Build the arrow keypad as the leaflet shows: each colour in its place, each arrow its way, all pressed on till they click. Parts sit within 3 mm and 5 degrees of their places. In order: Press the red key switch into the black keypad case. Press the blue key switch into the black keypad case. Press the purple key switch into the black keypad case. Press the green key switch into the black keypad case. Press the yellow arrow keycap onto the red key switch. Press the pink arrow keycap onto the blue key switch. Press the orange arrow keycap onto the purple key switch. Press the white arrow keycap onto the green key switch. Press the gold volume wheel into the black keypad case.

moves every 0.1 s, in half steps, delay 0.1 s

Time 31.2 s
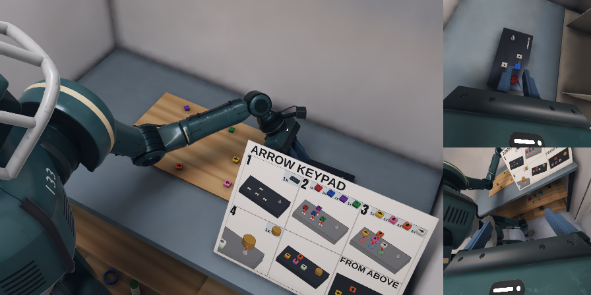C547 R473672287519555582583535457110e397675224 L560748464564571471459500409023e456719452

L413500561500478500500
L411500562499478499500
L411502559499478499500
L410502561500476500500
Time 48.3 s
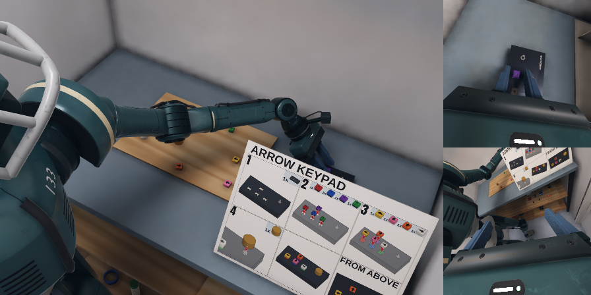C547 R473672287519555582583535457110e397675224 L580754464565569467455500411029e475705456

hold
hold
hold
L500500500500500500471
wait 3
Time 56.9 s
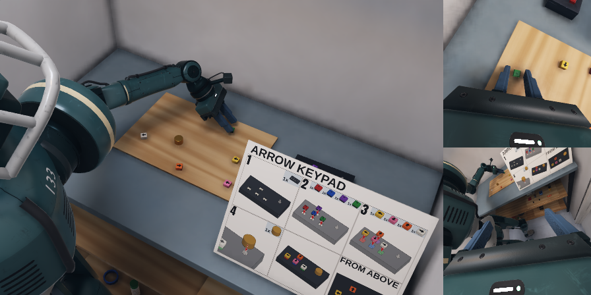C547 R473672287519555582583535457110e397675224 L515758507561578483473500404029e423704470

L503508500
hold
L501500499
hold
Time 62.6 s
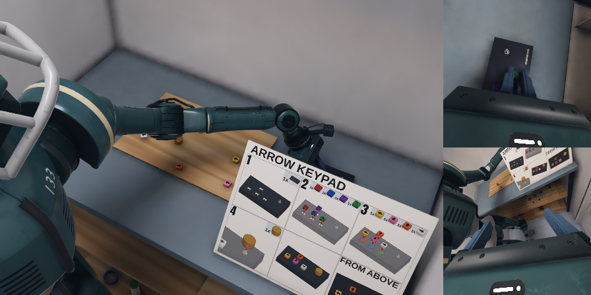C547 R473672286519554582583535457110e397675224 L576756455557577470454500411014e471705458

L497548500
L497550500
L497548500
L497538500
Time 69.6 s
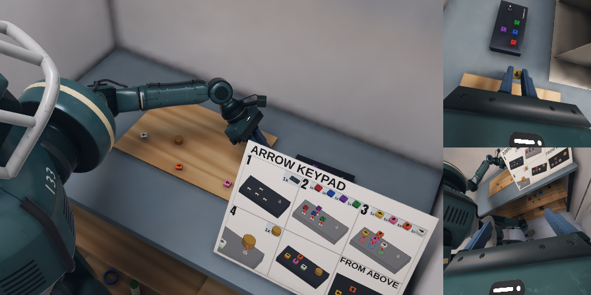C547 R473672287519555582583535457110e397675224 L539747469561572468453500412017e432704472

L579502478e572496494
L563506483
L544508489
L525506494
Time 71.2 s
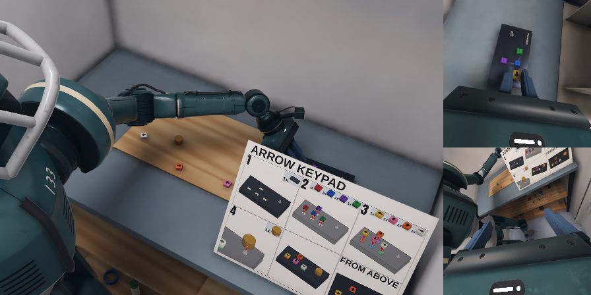C547 R473672287519555582583535457110e397675224 L560750463562572468454500411017e452704469

L500516500
L499514501
L500508500
hold
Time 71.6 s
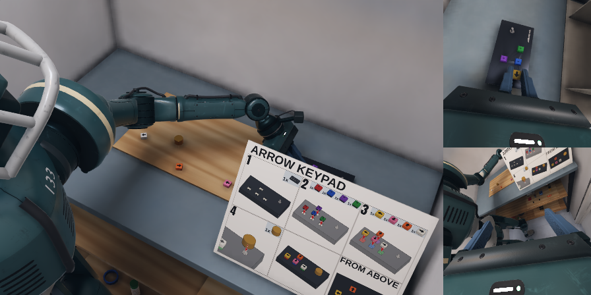C547 R473672287519555582583535457110e397675224 L560753463562572469455500411017e453705468

hold
L500516500
L500528500
L500536500
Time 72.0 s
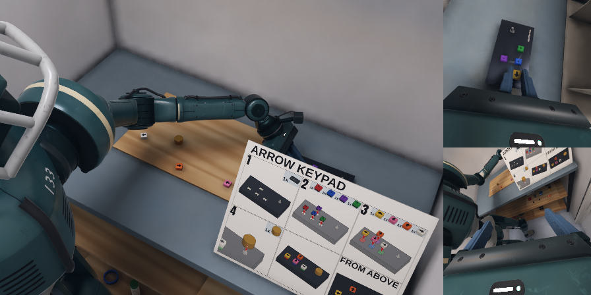C547 R473672286519554582583535457110e397675224 L560753463563571469454501411017e453706467

L500544500
L500544500
L500542500
L500534500
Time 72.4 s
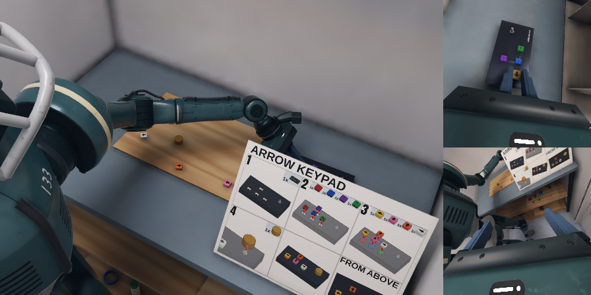C547 R472672286519554582583535457110e397675224 L560753463564570468454501411017e453707466

L500524500
L500514500
L501506499
L501504499500500503500
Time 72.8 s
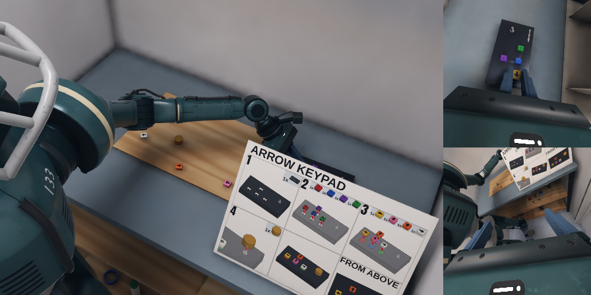C547 R473672286519555582583535457110e397675224 L560753463562571469454501411017e453706467

hold
hold
L501504499500500500510
L500504500500500500507
hold
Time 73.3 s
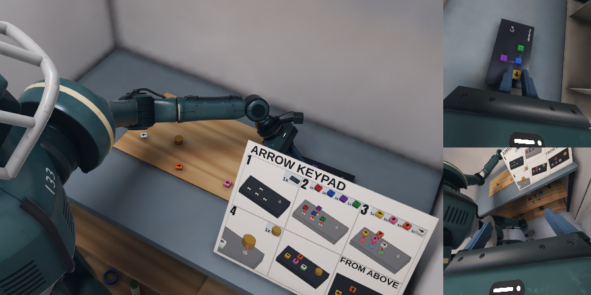C547 R473672287519555582583535457110e397675224 L560754463562572468454500411023e453706467

hold
L499492501
L497478503
L485464505500508500500
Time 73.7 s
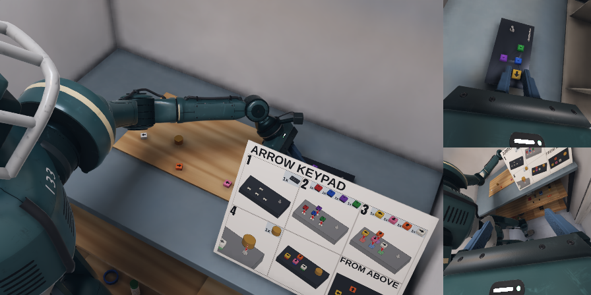C547 R473672287519555582583535457110e397675224 L560754463562572469454500411024e453706467

L466456507500520500500
L454464508499534501500
L449484504499548501500
L448496500499558501500
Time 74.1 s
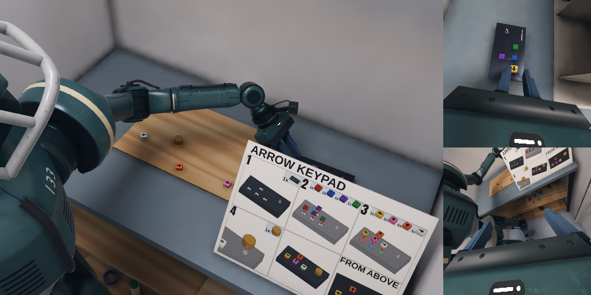C547 R473672287519555582583535457110e397675224 L554746464557572461443500418024e449702471

L448500497499560501500
L448500497500560500500
L449502499500560500500
L449502499499560501500
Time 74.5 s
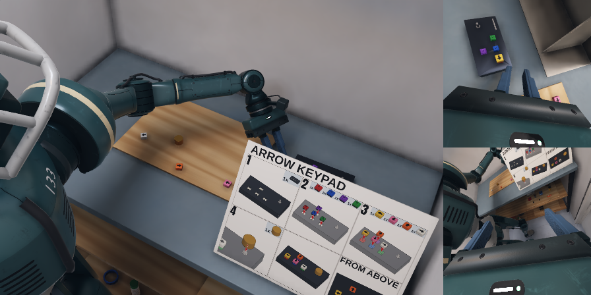C547 R473672287519555582583535457110e397675224 L543745464536572441414500448024e453699473

L448502500500560503500
L448500500501558501500
L446500499500558500500
L448502497500558500500
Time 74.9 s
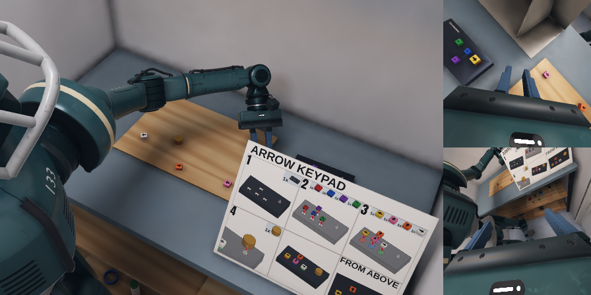C547 R473672287519555582583535457110e397675224 L532746464507573432401500490024e460695472

L449502499500560500500
L452502499501556501500e523482502
L456500500501550501500e513478507
L466500501500540500500e509478508
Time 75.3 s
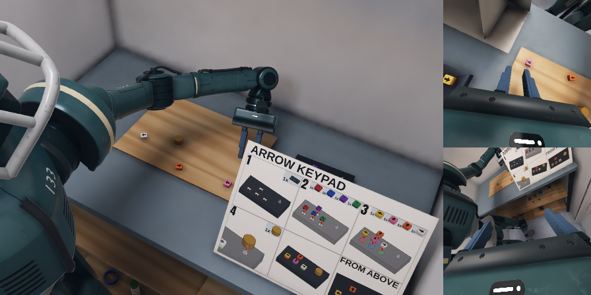C547 R473672287519555582583535457110e397675224 L521747464479573435405500532024e464692472

L477500501499526501500e507484504
L489500500500512500500e502490504
L494500500500504500500
L497500500500502500500
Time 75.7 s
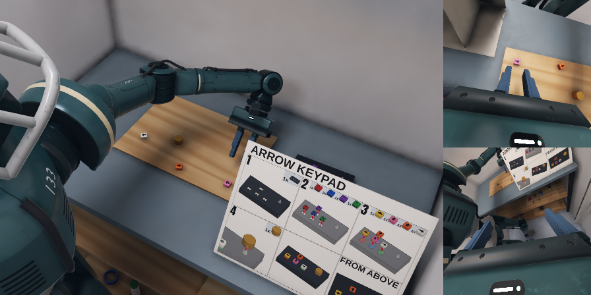C547 R473672287519555582583535457110e397675224 L516747464466573441414500551024e466688473

hold
hold
hold
L494510489500502500507
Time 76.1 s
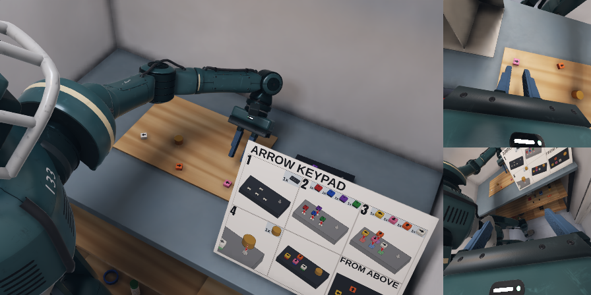C547 R473672287519555582583535457110e397675224 L516747464465573441414500551024e465688473

L487522479
L481536468500504500500
L478544462500504500500
L479544464500504500500
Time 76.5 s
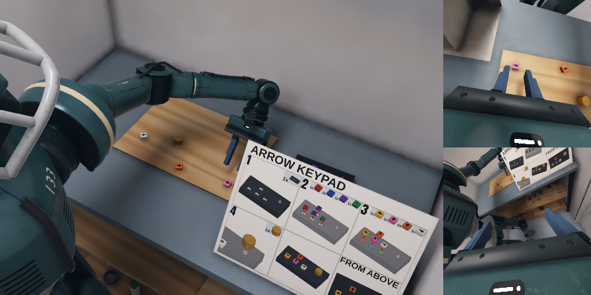C547 R473672287519555582583535457110e397675224 L513752459464573442415500553031e463690474

L482538472
L488526483
L494516492
L498508496
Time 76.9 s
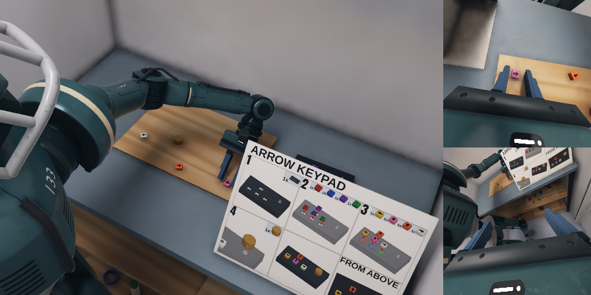C547 R473672287519555582583535457110e397675224 L509759454463573443416500554031e460693473

hold
hold
L500500500
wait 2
L500500500500500500469
hold
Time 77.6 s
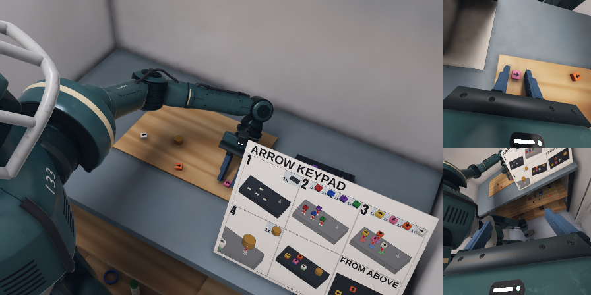C547 R473672287519555582583535457110e397675224 L509760453463573443416500554031e460694473

hold
hold
hold
hold
L500492500
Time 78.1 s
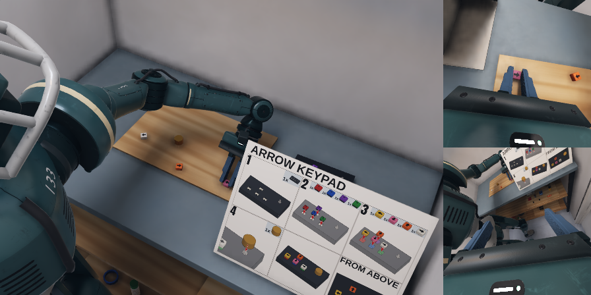C547 R473672287519555582583535457110e397675224 L509760453463573443416500554017e460694473

L503478500500498500500
L514458502500490500500
L531444502500474500500
L547446506500458500500
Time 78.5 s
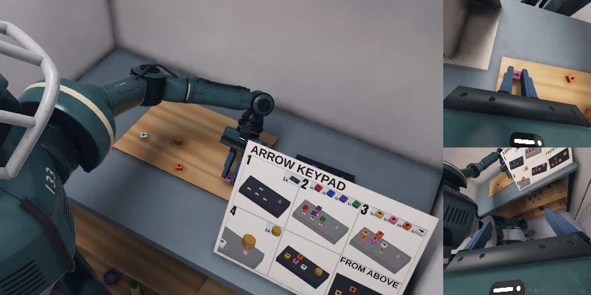C547 R473672287519555582583535457110e397675224 L511754453466573441413500550017e459692474

L555464505500448500500
L558482505500444500500
L558494505500442497500e485496508
L558498505500440497500
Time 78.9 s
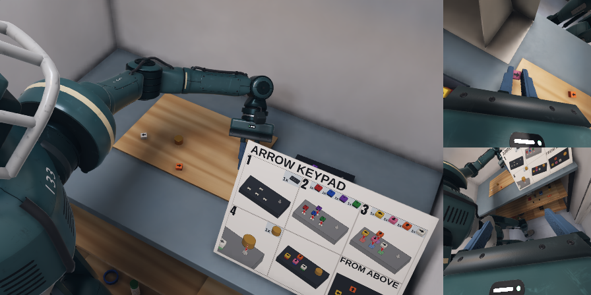C547 R473672287519555582583535457110e397675224 L523747454490573432401499514017e457689477

L557498507501442499500
L557500507500442500500
L557500507501442499500
L558500505501440499500
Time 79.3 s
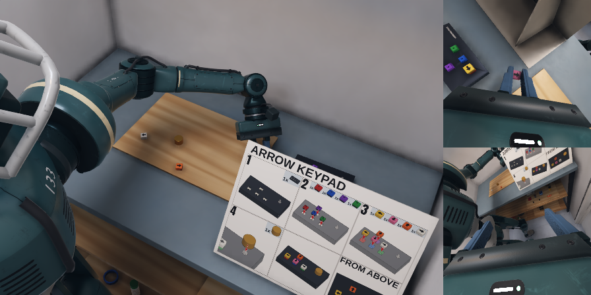C547 R473672287519555582583535457110e397675224 L535746456519573434404499472017e453689478

L558498505501440499500
L557498507501442499500
L558498508501442499500
L564500508501442499500e509486505
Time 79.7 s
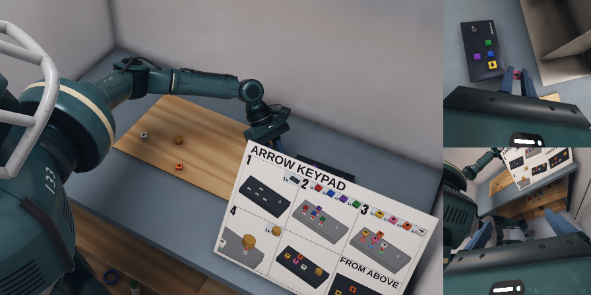C547 R473672287519555582583535457110e397675224 L547746457545573449425500434017e449690478

L571502509500444500500
L571502509500456500500
L565506509501474499500
L548508507
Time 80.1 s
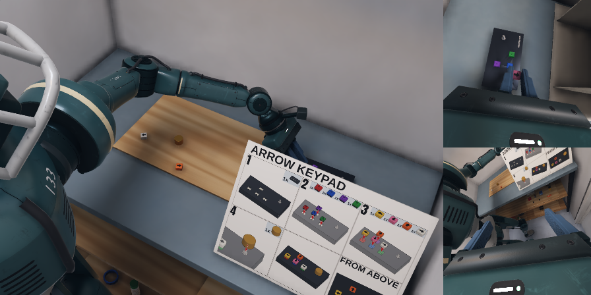C547 R473672287519555582583535457110e397675224 L561746459559573467452500412017e454688478

L530506503500498500500
L514504502
hold
L501502501
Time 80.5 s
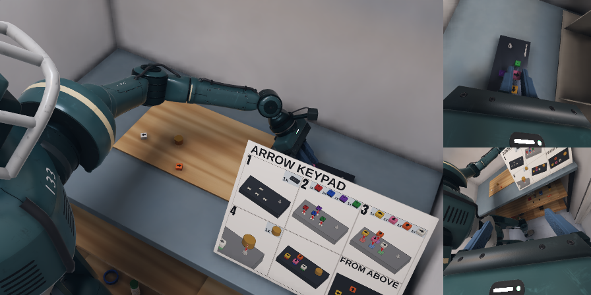C547 R473672287519555582583535457110e397675224 L567747459560573469454500411017e460691474

hold
hold
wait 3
L503508497
L503516494
